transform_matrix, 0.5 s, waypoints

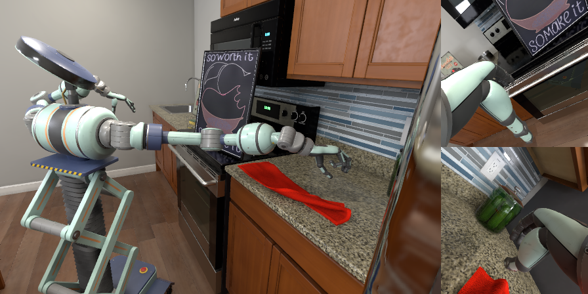R 176 -1022 1047, 1 -52 -86, 26 -83 50, 36, tips 15 22 124, 24 72 125, 6 73 125, -10 40 66. L 457 108 1116, 13 -11 -99, -76 63 -17, 96, tips 15 12 123, 21 -106 124, 4 -106 125, -13 -107 122. Camera -691 -866 1388, 90 29 -32, 32 -95 3
right matrix: 0.966 0.258 0.014 0.176 0.228 -0.825 -0.516 -1.022 -0.122 0.502 -0.856 1.047; gripper: 0.036; thumb: 0.015 0.022 0.124; index: 0.024 0.072 0.125; middle: 0.006 0.073 0.125; ring: -0.010 0.040 0.066
left matrix: -0.639 -0.758 0.131 0.457 -0.769 0.630 -0.109 0.108 0.000 -0.170 -0.985 1.116; gripper: 0.096; thumb: 0.015 0.012 0.123; index: 0.021 -0.106 0.124; middle: 0.004 -0.106 0.125; ring: -0.013 -0.107 0.122

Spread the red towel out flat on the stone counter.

right matrix: 0.929 -0.247 0.275 0.173 -0.082 -0.864 -0.497 -1.032 0.360 0.439 -0.823 1.009; gripper: 0.038; thumb: 0.015 0.021 0.124; index: 0.024 0.073 0.125; middle: 0.006 0.073 0.126; ring: -0.011 0.040 0.066
